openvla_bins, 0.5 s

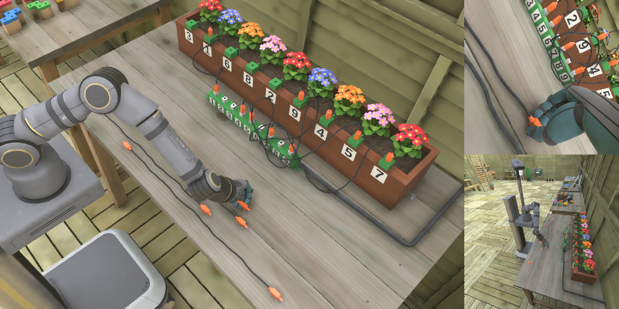R 26 136 1182, 19 70 68, 62 -63 47, 12, tips 13 28 105, 17 55 105, 3 51 105. Base. Camera 1035, 0 -61 -79

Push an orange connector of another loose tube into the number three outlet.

128 123 122 133 130 131 33 128 125 128 128 124 128 128 131 128 128 128 128
